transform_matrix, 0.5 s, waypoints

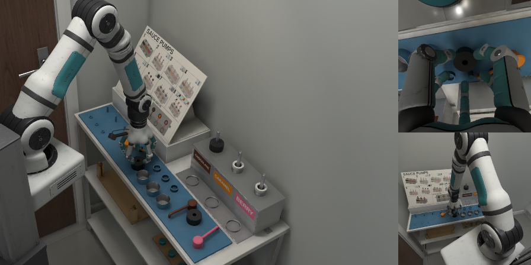R 487 -38 68, 0 0 -100, 99 12 0, 62, tips 0 -39 147, 37 -12 147, 23 31 147, -23 32 147, -37 -12 147. Base. Camera -564 -906 1330, 66 39 -64, 57 -82 9
matrix: -0.119 0.993 0.003 0.487 0.993 0.119 -0.005 -0.038 -0.005 0.002 -1.000 0.068; gripper: 0.062; thumb: 0.000 -0.039 0.147; index: 0.037 -0.012 0.147; middle: 0.023 0.031 0.147; ring: -0.023 0.032 0.147; little: -0.037 -0.012 0.147
base: 0.000 0.000 0.000

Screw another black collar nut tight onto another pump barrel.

matrix: -0.119 0.993 0.002 0.487 0.993 0.119 -0.005 -0.039 -0.005 0.001 -1.000 0.034; gripper: 0.052; thumb: 0.000 -0.034 0.147; index: 0.032 -0.010 0.147; middle: 0.020 0.027 0.147; ring: -0.020 0.028 0.147; little: -0.032 -0.011 0.147
